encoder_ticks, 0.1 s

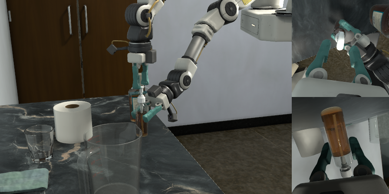R joints -39 106 18 33 -19 -23 -5, 519 303 66, 59 70 -40, -77 64 0, 33. L joints -8 62 -33 83 42 47 119, 519 301 168, 0 0 -100, -37 -93 0, 38. Torso joints 758. Camera 419 1305 417, 8 -96 -28, -100 -8 -2
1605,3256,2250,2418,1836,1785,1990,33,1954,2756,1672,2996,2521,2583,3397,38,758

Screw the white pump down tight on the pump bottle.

1605,3255,2250,2419,1836,1785,1990,24,1964,2811,1683,2967,2549,2561,3449,38,758
